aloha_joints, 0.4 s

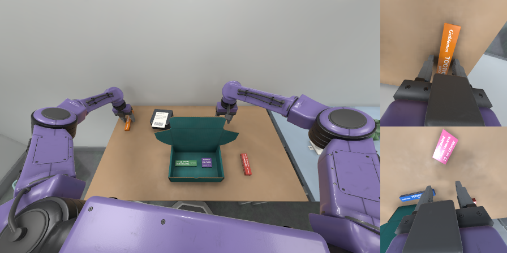R joints 99 22 67 73 -50 -87 66, 584 -108 114, 0 0 -100, 14 -99 0, 58. L joints 91 46 51 49 -42 -73 -150, 588 484 15, 0 0 -100, -23 97 0, 48. Torso joints 768. Base. Camera 123 10 674, 58 8 -81, 14 -99 0
[1.582, 0.803, 0.893, 0.861, -0.728, -1.279, -2.626, 0.51, 1.720, 0.378, 1.161, 1.280, -0.880, -1.523, 1.146, 0.62, 0.768, 0.000, 0.000, 0.000]

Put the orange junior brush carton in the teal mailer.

[1.580, 0.802, 0.892, 0.860, -0.728, -1.276, -2.627, 0.26, 1.720, 0.378, 1.161, 1.280, -0.880, -1.524, 1.146, 0.62, 0.768, 0.000, 0.000, 0.000]
